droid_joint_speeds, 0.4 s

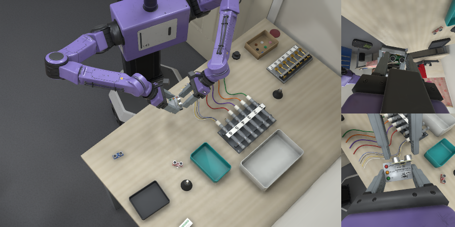R joints -50 122 -117 119 107 49 -44, 489 -85 123, 31 65 -70, 95 -22 23, 69. L joints 149 10 34 91 36 -58 99, 507 -44 158, 1 -68 -73, 95 -22 22, 49. Torso joints 555. Base. Camera 1202 -474 1580, -41 22 -89, 42 91 3

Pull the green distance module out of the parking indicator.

[0.00, 0.00, 0.00, 0.00, 0.00, 0.00, 0.00, 0.37, 0.00, 0.00, 0.00, -0.01, 0.00, -0.01, 0.00, 0.90, 0.000, 0.000, 0.000, 0.000]
